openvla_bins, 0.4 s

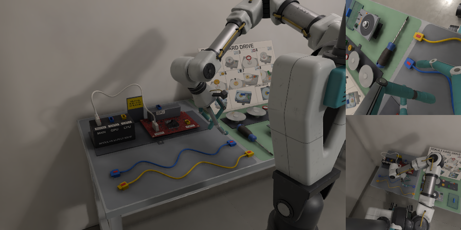R 195 36 1023, 53 61 59, -74 67 -2, 71, tips 0 53 154, 31 19 200, -30 18 200. Base. Camera 607, 1 -89 -47

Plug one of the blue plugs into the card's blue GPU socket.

133 145 139 128 128 128 102 128 128 128 128 128 128 128 128 128 128 128 128
